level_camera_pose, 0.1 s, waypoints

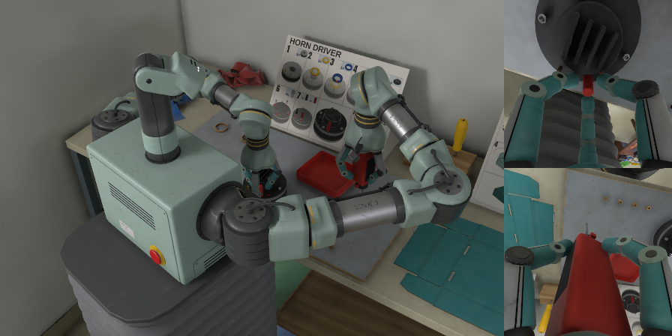R 214 933 1072, -1 100 0, -57 0 82, 41, tips 0 -28 144, 26 13 145, -26 13 145. L -33 1094 1214, 0 100 0, 95 0 30, 27, tips 0 21 146, 18 -11 147, -19 -11 147. Base. Camera 1986, -3 64 76, 100 5 0
R554733518499600500443500582041t500500500i500500500m500500500 L492773553500600500595500530027t500500500i500500500m500500500 B500500500

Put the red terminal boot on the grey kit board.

R553733518499600500443500582026t500524489i467482479m534483479 L492773553499600500596500530021t500496500i496502500m503502500 B500500499
